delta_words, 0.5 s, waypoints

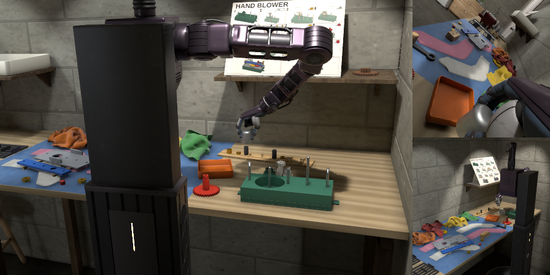R 127 430 1413, -13 99 6, -90 -14 42, 26, tips 12 21 104, 20 59 105, 6 59 105, -8 35 47, -18 35 43. Base. Camera 579, -1 29 96, 100 4 0

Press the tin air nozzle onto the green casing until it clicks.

R right 16 down 2 near 39 tipnear 1 ccw 21 close 15t504533486i498482494m499484494r500501500l500500500 B500500500
